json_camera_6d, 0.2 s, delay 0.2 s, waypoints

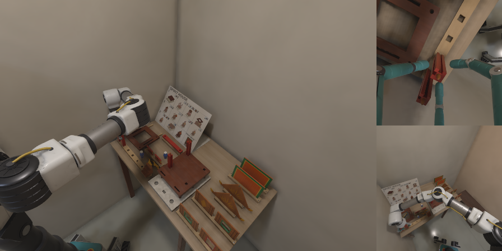R -425 58 1219, -6 72 69, -74 43 -51, 42, tips 0 -27 199, 24 14 200, -23 13 199. Base. Camera 1037, 7 -72 -69
{"arm": {"position": [-0.425, 0.058, 1.219], "rotation": [0.666, 0.548, -0.505, -0.743, 0.431, -0.512], "gripper": 0.042, "thumb": [0.000, -0.027, 0.199], "index": [0.024, 0.014, 0.200], "middle": [-0.023, 0.013, 0.199]}, "base": [0.000, 0.000, 0.000]}

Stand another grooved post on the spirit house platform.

{"arm": {"position": [-0.425, 0.058, 1.218], "rotation": [0.664, 0.551, -0.506, -0.745, 0.429, -0.510], "gripper": 0.033, "thumb": [0.000, -0.023, 0.199], "index": [0.020, 0.011, 0.200], "middle": [-0.019, 0.011, 0.199]}, "base": [0.000, -0.001, 0.000]}
